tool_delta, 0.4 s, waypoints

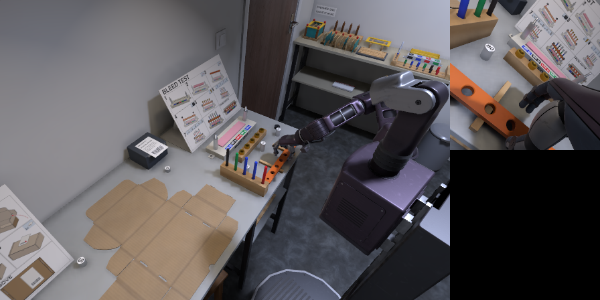R 263 790 814, 0 100 0, -83 0 56, 43, tips 13 12 105, 20 67 106, 5 67 105, -8 34 55, -18 33 50. Base. Camera 843, 2 69 73, 100 -3 0

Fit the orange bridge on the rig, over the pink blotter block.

R500502523500500500490t500505500i500494500m500495500r500500499l501500499 B500500500
